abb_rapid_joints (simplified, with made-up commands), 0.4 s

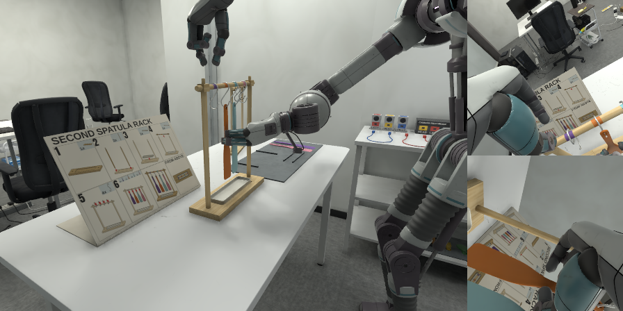R joints 60 3 -89 90 -32 -62 6, 671 301 215, 96 -22 -20, 23 97 5, 15, tips 24 33 133, 26 83 135, 9 55 91. L joints 98 70 -80 107 75 -64 28, 695 375 450, 0 0 -100, -98 19 0, 7, tips 22 -38 153, 24 -77 155, 8 -54 93. Torso joints 552. Base. Camera 420 1089 420, 27 -91 -30, -96 -28 -1
T_ROB_R: MoveAbsJ [60.4,3.4,-88.5,90.4,-32.3,-62.4,6.1], v10, fine, tool0;
T_ROB_R: g_MoveTo 14.8;
T_ROB_R: Set_thumb [24.1,33.5,133.1];
T_ROB_R: Set_index [25.8,82.8,135.1];
T_ROB_R: Set_middle [8.6,54.6,90.7];
T_ROB_L: MoveAbsJ [98.4,70.4,-80.1,107.0,74.6,-64.4,28.4], v10, fine, tool0;
T_ROB_L: g_MoveTo 6.9;
T_ROB_L: Set_thumb [21.9,-38.4,153.1];
T_ROB_L: Set_index [23.8,-77.1,154.7];
T_ROB_L: Set_middle [8.5,-54.4,93.5];
Set_torso [551.7];
Set_base [0.0,0.0,0.0];

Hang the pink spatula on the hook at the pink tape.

T_ROB_R: MoveAbsJ [60.2,3.3,-88.6,91.0,-32.4,-63.0,5.8], v20, fine, tool0;
T_ROB_R: g_MoveTo 15.2;
T_ROB_R: Set_thumb [24.2,33.2,133.6];
T_ROB_R: Set_index [25.7,82.9,135.1];
T_ROB_R: Set_middle [8.6,54.9,91.8];
T_ROB_L: g_MoveTo 6.2;
T_ROB_L: Set_thumb [21.8,-38.6,152.8];
T_ROB_L: Set_index [23.7,-77.3,154.7];
T_ROB_L: Set_middle [8.4,-55.1,92.9];
Set_base [0.0,0.1,0.0];
